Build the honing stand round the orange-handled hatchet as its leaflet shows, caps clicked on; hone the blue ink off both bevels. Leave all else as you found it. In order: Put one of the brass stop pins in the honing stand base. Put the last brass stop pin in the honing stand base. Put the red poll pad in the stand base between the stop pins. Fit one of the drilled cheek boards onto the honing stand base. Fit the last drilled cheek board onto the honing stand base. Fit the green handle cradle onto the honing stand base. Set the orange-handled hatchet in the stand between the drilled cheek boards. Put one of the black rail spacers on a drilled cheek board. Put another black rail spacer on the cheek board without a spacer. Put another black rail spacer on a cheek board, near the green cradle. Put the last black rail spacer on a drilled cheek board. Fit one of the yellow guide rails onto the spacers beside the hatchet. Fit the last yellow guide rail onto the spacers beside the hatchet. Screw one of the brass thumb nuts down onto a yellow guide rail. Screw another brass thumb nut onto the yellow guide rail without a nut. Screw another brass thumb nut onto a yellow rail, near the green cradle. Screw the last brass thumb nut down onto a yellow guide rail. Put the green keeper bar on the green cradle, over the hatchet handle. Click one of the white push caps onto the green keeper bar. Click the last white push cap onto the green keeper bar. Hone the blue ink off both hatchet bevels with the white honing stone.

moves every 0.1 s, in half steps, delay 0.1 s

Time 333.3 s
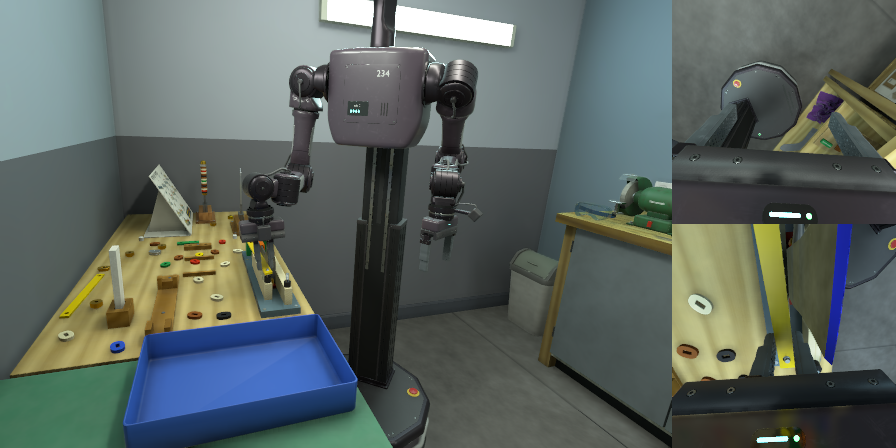C514 R461595484509600501593492535019e474544565 L574587487500600500432500427110e601524573

R500508500504504501500
R500506500
R500504500501506501500
R499504501501506501500
hold
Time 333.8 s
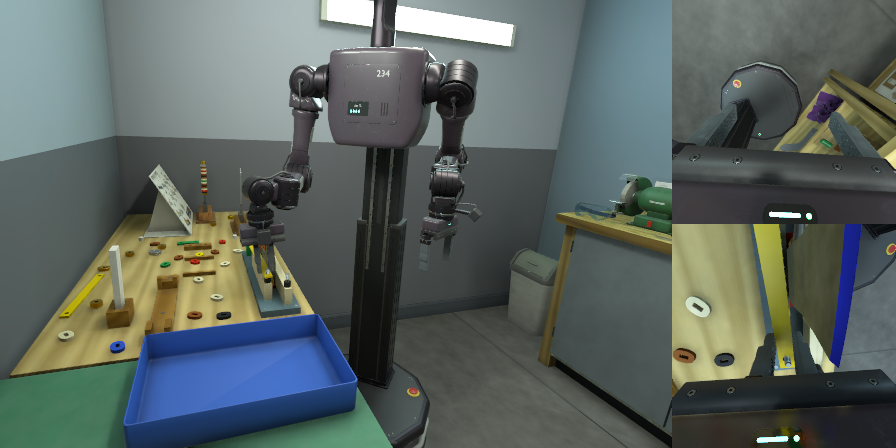C514 R461597484508600503593491535019e473544564 L574587487500600500432500427110e601524573

hold
hold
R500500503499504504500
R500500503497502508500
R501498501496498510500
R501496501494494508500
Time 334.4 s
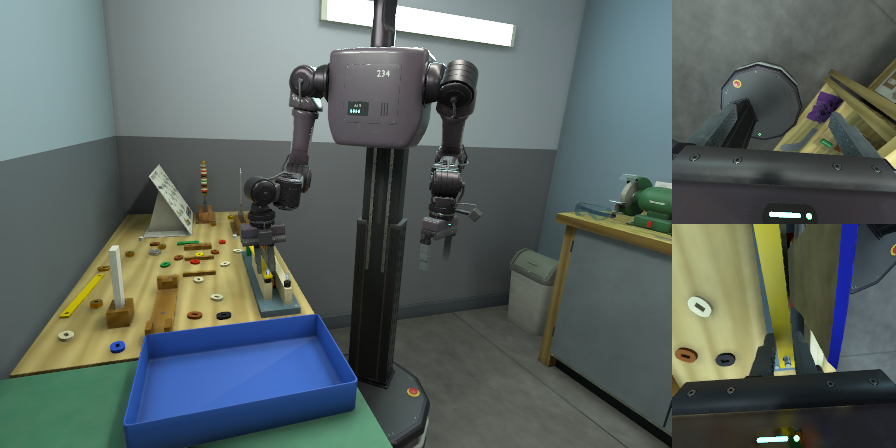C514 R461597484503600502593497536019e472544565 L574587487500600500432500427110e601524573

R501494501496496507500
R501492501500498506500
R501490501504500504500
R501490501506500503500
R501494501504502501500
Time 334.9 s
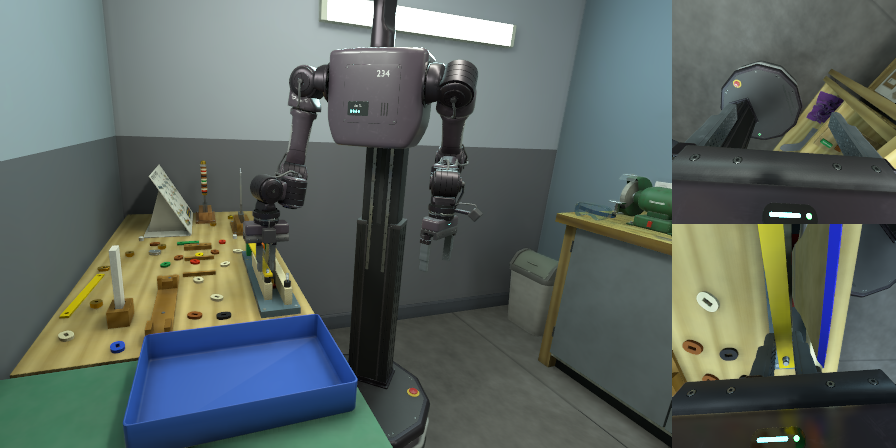C514 R461595484498600502593501538019e466543566 L574587487500600500432500427110e601524573

R500496503503504500500
R501498501500506500500
R503498503499508499500
R503498503500506500500
R501498501500502500500
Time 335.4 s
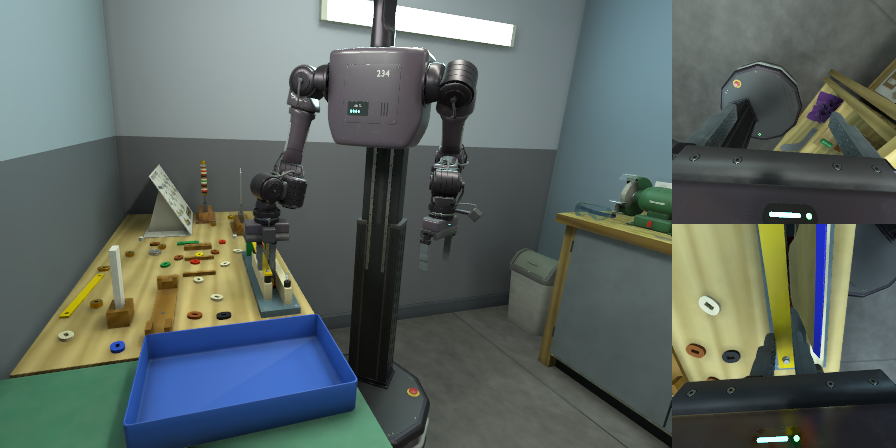C514 R462594484498600503594501533019e465543565 L574587487500600500432500427110e601524573

hold
R501500501
hold
hold
R500500503497500500500
R500500503496500499500
